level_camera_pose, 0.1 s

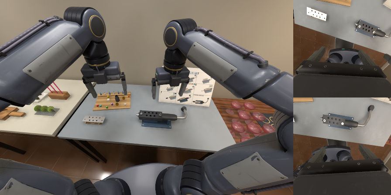R 91 288 312, 0 100 0, 99 0 15, 110. L -148 266 296, 0 100 0, 99 0 15, 110. Base. Head -9 45. Camera 633, 0 70 71, 100 0 0
R523572328500600500599500515110 L463566324500600500599500515110 B500500500 E500500

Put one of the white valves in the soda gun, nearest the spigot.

B536488440
